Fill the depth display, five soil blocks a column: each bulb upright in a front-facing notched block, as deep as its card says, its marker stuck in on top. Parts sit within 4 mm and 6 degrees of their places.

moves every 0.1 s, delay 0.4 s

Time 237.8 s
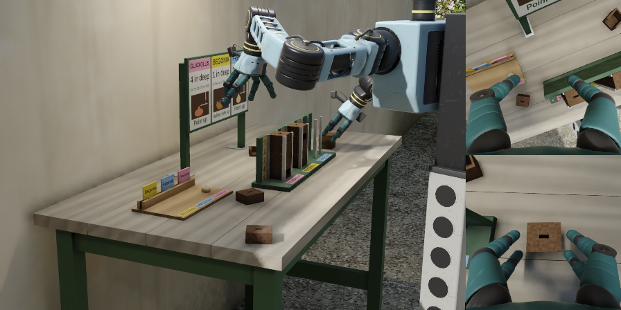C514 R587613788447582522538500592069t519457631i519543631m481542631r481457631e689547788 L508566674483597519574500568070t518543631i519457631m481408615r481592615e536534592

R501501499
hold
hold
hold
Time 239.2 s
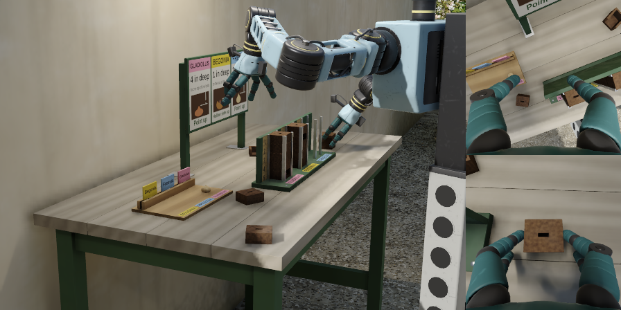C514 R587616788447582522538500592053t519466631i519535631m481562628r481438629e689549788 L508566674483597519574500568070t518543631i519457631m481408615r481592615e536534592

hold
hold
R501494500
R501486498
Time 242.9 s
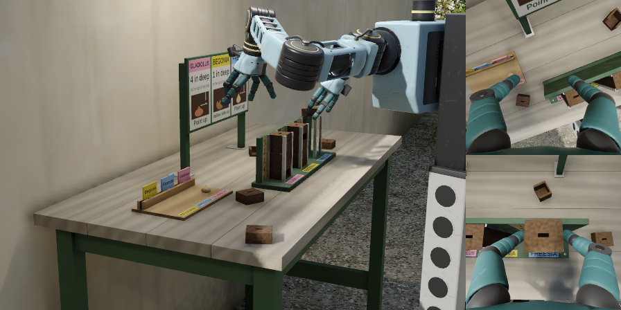C514 R567585743453586521541500591051t517467632i519534631m481577624r481423624e644545788 L508566674483597519574500568070t518543631i519457631m481408615r481592615e536534592

R501507500502500505500
R502507499503500506500
R503506499502500505500
R502504500
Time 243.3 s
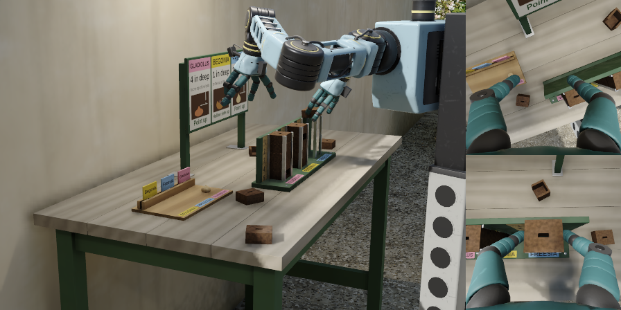C514 R567586743454586522544500590051t517467632i519534631m481577624r481423624e644546787 L508566674483597519574500568070t518543631i519457631m481408615r481592615e536534592

hold
hold
hold
R502505500
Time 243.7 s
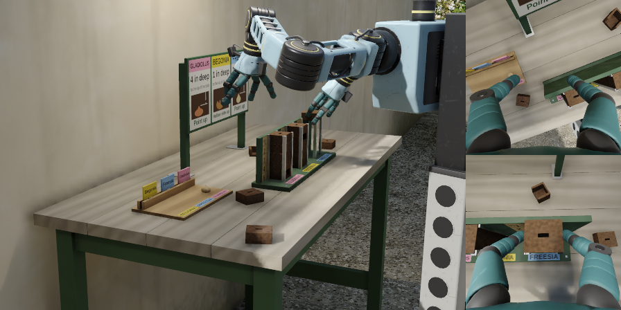C514 R567589743449583524544500590051t517467632i519534631m481577624r481423624e645548787 L508566674483597519574500568070t518543631i519457631m481408615r481592615e536534592

R502511500
R502518500
R501522500
R502525500
R502525501
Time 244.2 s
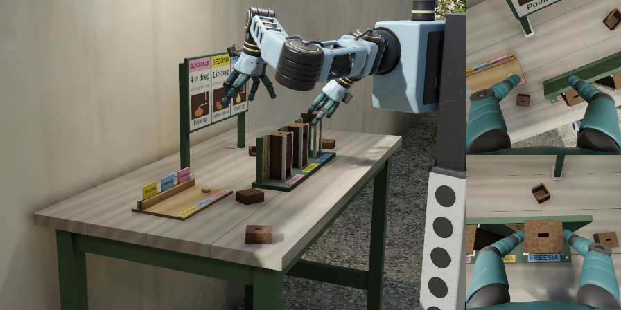C514 R567590743448582525544501590051t517467632i519534631m481577624r481423624e645548787 L508566674483597519574500568070t518543631i519457631m481408615r481592615e536534592

R502525500
R501524501
R502525500
R502524500
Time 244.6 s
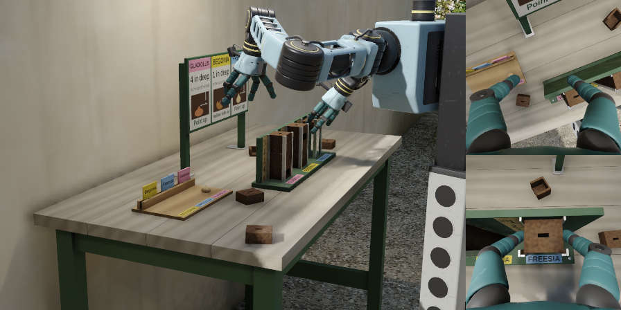C514 R567597743448582525544501590051t517467632i519534631m481577624r481423624e646551787 L508566674483597519574500568070t518543631i519457631m481408615r481592615e536534592

R502524500499500500500
R502524500
R502523501
R501521500
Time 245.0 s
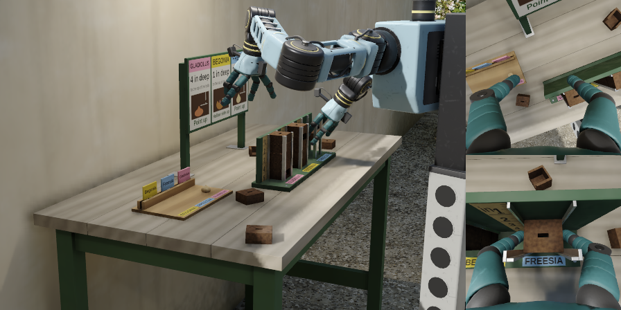C514 R567606743448582525544501590051t517466632i519534631m481577624r481423624e647555786 L508566674483597519574500568070t518543631i519457631m481408615r481592615e536534592

R501516500
R502511500t502501500i500499500m500506497r500495498
Rt502502499i500498500
R502503501t503503499i500497500m500507496r500495498
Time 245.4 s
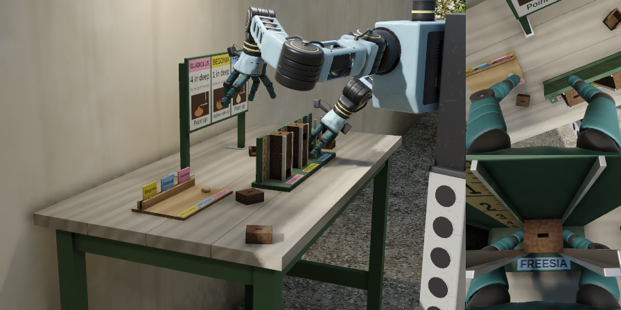C514 R567614743449582524544501590051t517466632i519534631m481577624r481423624e648559785 L508566674483597519574500568070t518543631i519457631m481408615r481592615e536534592

R501502501t502505498i500494499m500507495r500495497
Rt501506498i500492498m500507495r500494496
R501501501t499507498i500491498m500505497r500494496
Rt500496500i500503500m500501500r500495497
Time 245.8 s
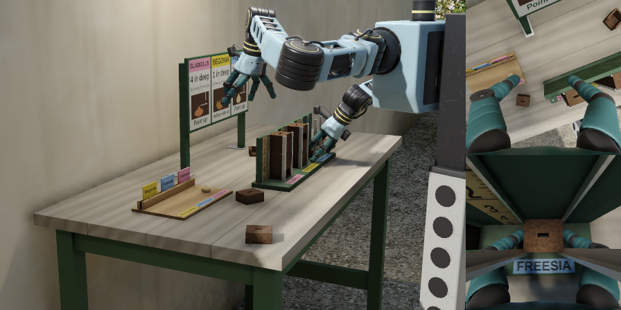C514 R567619743449582524544501590053t519466632i519535631m481581622r481420622e648561784 L508566674483597519574500568070t518543631i519457631m481408615r481592615e536534592

Rt500490500i500510500m500501500
Rt501484500i500513500m500502499r500497498
Rt501489500m500503498r500497498
Rt500499500i500503500m500503497
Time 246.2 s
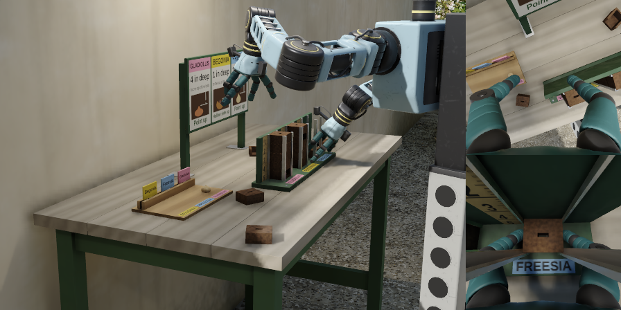C514 R567619743449582524544501590052t520466630i519534631m481588617r481413618e648561784 L508566674483597519574500568070t518543631i519457631m481408615r481592615e536534593

Rt499505501i500499501
Rt498505501i500497500m500501499
Ri500498500
hold
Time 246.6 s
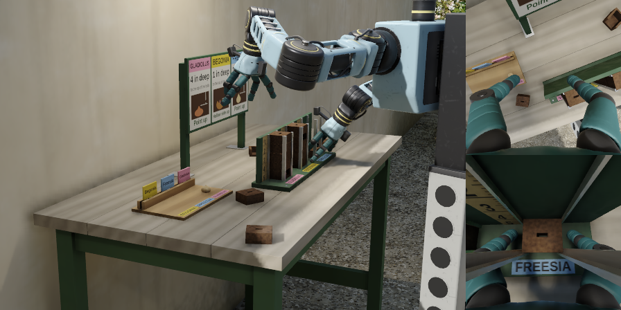C514 R567619743449582524544501590076t521452630i519544631m481590617r481409616e648561784 L508566674483597519574500568070t518543631i519457631m481408615r481592615e536534593

hold
R501493500 L502502495499496499500
R501484500 L502505487499491498500
R501470500 L503511474497482496500
R501458499 L503516462496474495500
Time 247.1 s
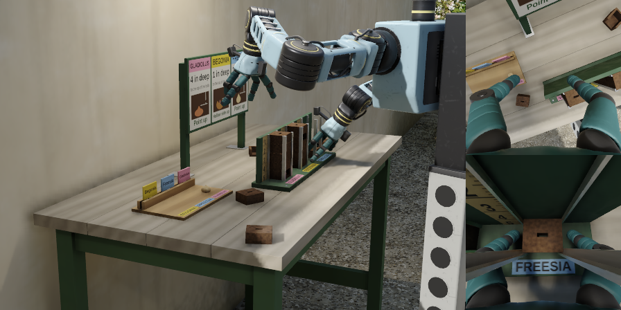C514 R567619743448582524544501590069t519457631i519543631m481592615r481408615e648561784 L508566674483597519574500568070t518543631i519457631m481408615r481592615e536534592

R501449499 L504522450494465494500
R501444500 L504525443492460495500e533508481
R502443502500500499500 L505527439491457496500
R506444507 L505528439491456497500
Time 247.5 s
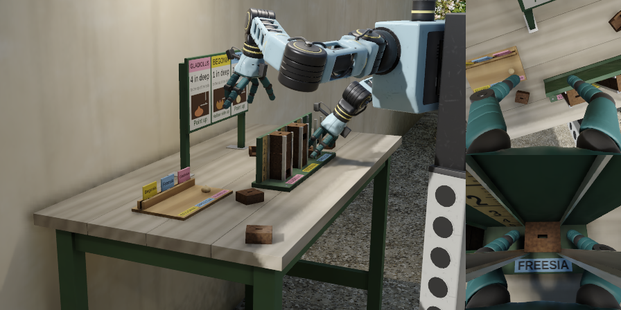C514 R567613744448582524544501590069t519457631i519543631m481592615r481408615e648558785 L508569669484597515564499577070t518543631i519457631m481408615r481592615e541536589

R517450525498503497500 L505528438490455499500
R528456544497506495500 L505528438490455501500e534501489
R537461559495508493500 L505527438489456503500e533499490
R542463564495508493500 L505527439489456505500e530488491
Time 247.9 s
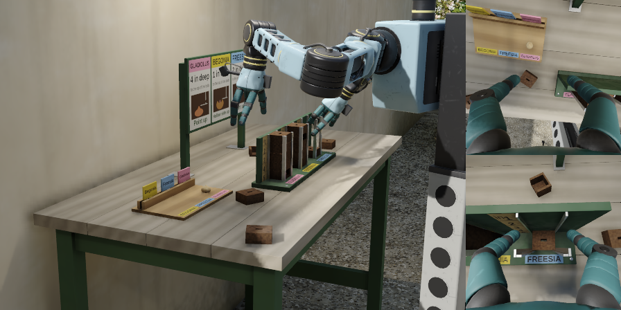C514 R567596743448582524544501590069t519457631i519543631m481592615r481408615e647551787 L509577651486599502528502596070t518543631i519457631m481408615r481592615e550538583

R545465565495509493500 L504528438488456507500
R549468562495509493500 L504528438487457509500
R557474557495510492500 L504528437487458511500e518495498
R565479551495510492500 L504528437487458512500e516500498
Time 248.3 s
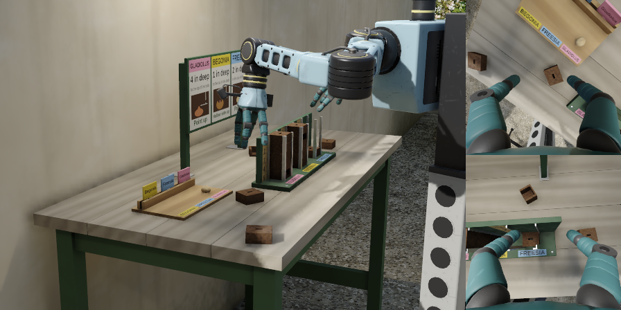C514 R575580755454585523548502588069t519457631i519543631m481592615r481408615e658543792 L510587630490598485475512596070t518543631i519457631m481408615r481592615e563538578

R573487542495510492500 L504529438487459514500e511494498
R577493535496509492500 L504528438486460516500e504491498
R580497530496509492500 L504526443486464517500e500492499
R579499528497509493500 L504523449488468516500e495491501
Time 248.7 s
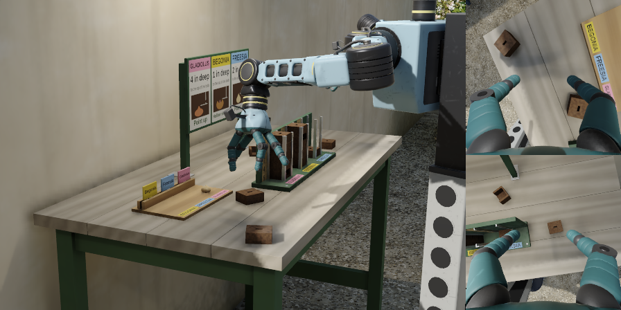C514 R594568779464591522558504581069t519457631i519543631m481592615r481408615e688534790 L511598605494593465425519563070t518543631i519457631m481408615r481592615e573534576

R573500525497508493500 L502518461491476513500e493491501
R563500521497507494500 L501513473493484509500e495496500
R547500516498506495500 L500511486
R532500511 L500512495
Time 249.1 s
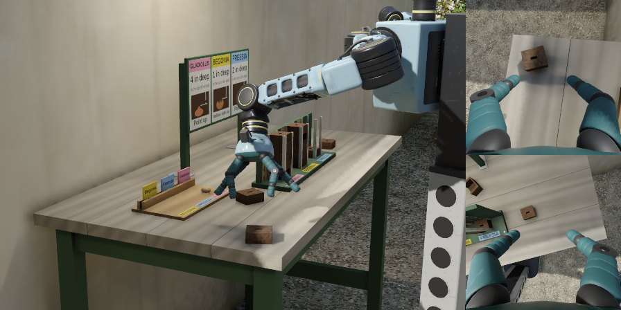C514 R617566790473594520566503575069t519457631i519543631m481592615r481408615e707531781 L512607586498587451404512524070t518543631i519457631m481408615r481592615e574532576

R517501507499502497500 L500511499
L500509500
R502500501 L500505501
L500503501
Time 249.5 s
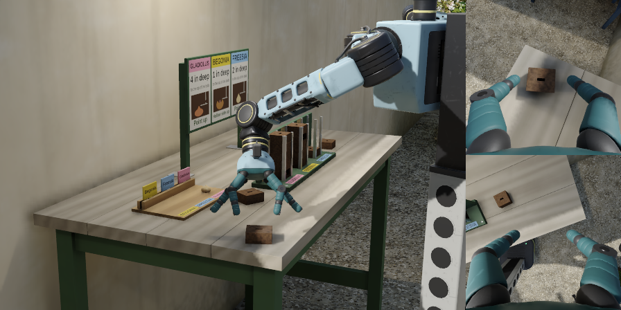C514 R641565798480596519572501569069t519457631i519543631m481592615r481408615e724527764 L513612575500582443400500500070t518543631i519457631m481408615r481592615e572531576

hold
hold
hold
hold
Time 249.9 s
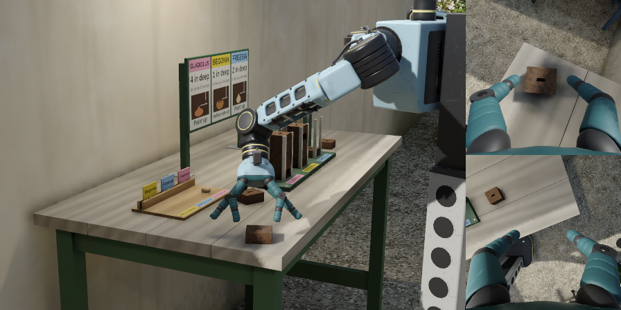C514 R644566799483597518573500568069t519457631i519543631m481592615r481408615e724527763 L513615574500582443400500500070t518543631i519457631m481408615r481592615e571531577

hold
R500501500
R499501500 L500500501
hold
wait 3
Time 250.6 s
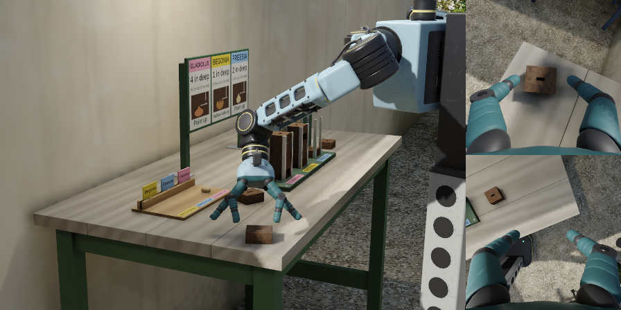C514 R644566799483597519573500568069t519457631i519543631m481592615r481408615e724527763 L512616575500582443400500500070t518543631i519457631m481408615r481592615e571531577

L503504499500503500500
L505507498500505500500e501493500
L506511498500506500500e500492500
L505512499500505500500e495492501
L503512500e494497501
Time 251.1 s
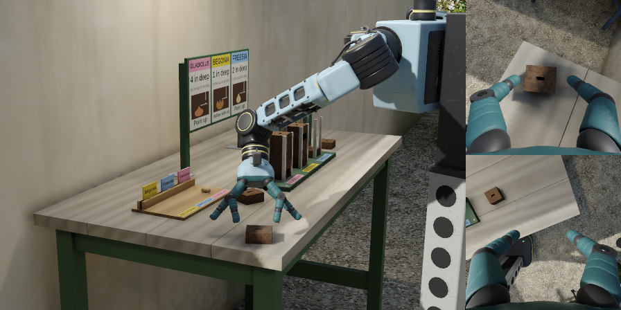C514 R644566799483597519573500568069t519457631i519543631m481592615r481408615e724527764 L512616575500582443400500500070t518543631i519457631m481408615r481592615e570531577

L501510500e493498501
L500507500
L500504500
hold
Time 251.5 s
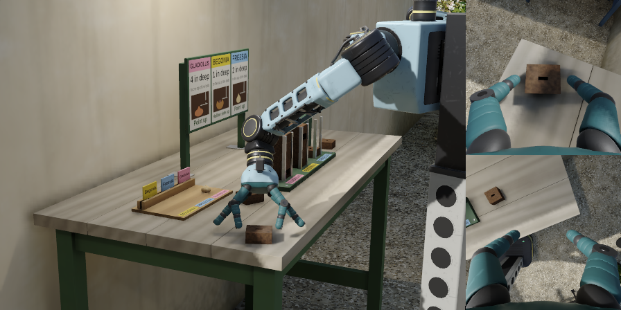C514 R644566799483597519573500568069t519457631i519543631m481592615r481408615e724527764 L514620574496582443400500506070t518543631i519457631m481408615r481592615e570529577

L500501500
hold
hold
hold
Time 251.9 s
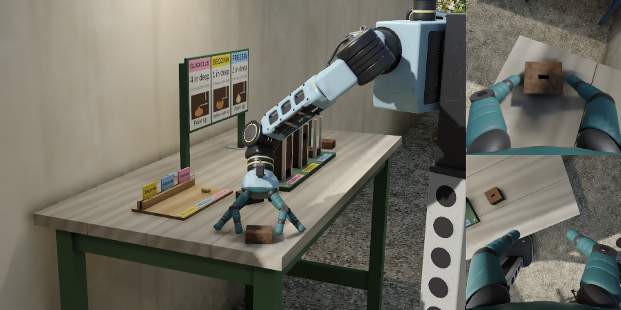C514 R644566799483597519573500568069t519457631i519543631m481592615r481408615e724527764 L514622574496582443400500507070t518543631i519457631m481408615r481592615e568529577

Lt500492500i500507500
Lt500489500i500510500
Lt500491500
hold
Lt500497500i500504500
Lt500496499i500506500
Lt500495499i500509499
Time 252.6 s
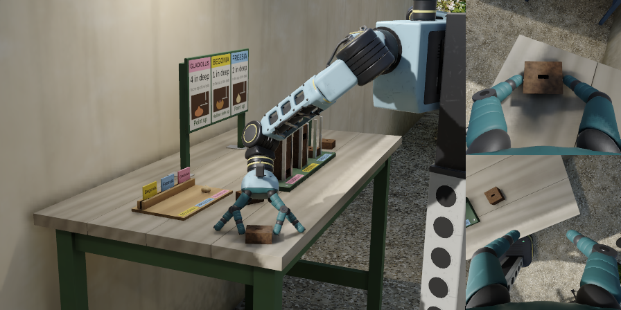C514 R644566799483597519573500568069t519457631i519543631m481592615r481408615e724527764 L514622574496582443400500507054t518534631i519464631m481408615r481592615e568529577

Lt501494499i500511499
Lt501494499i500513498
Lt501493499i500513498
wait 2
L501493500
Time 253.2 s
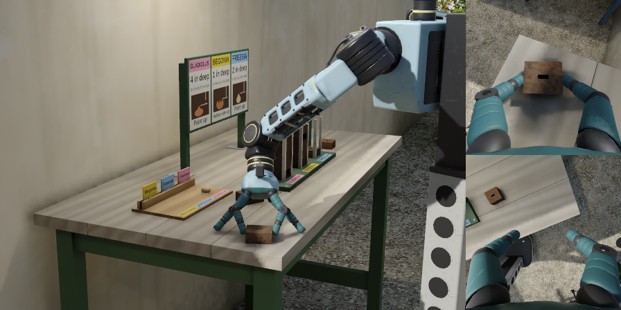C514 R644566799483597519573500568069t519457631i519543631m481592615r481408615e724527764 L514622574496582443400500507052t519533631i519465631m481408615r481592615e568529577

L500486502e503491500
L496477512e498484501
L490472527e489488503
L482473547e475500506
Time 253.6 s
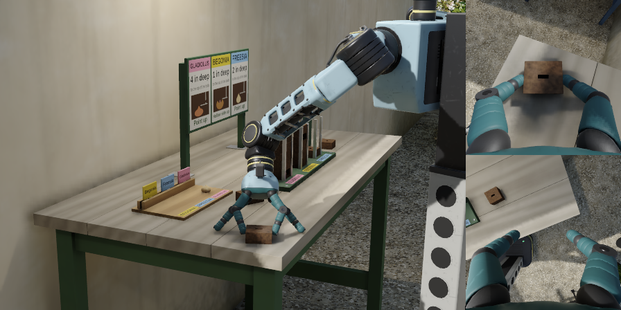C514 R644566799483597519573500568069t519457631i519543631m481592615r481408615e724527764 L514622574496582443400500507052t520533631i519466631m481408615r481592615e568529577

L475478563e462510509
L471481573500500500500e449517516
L469482577e442517523
L470481578e439515530
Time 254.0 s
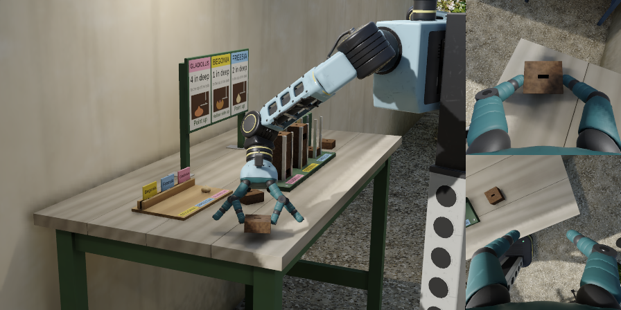C514 R644566799483597519573500568069t519457631i519543631m481592615r481408615e724527764 L513616578496582443400500507052t520533631i519466631m481408615r481592615e567525577

L471480578e440513537
L474479578500504500500
L478477578501509500500
L486473577501518500500
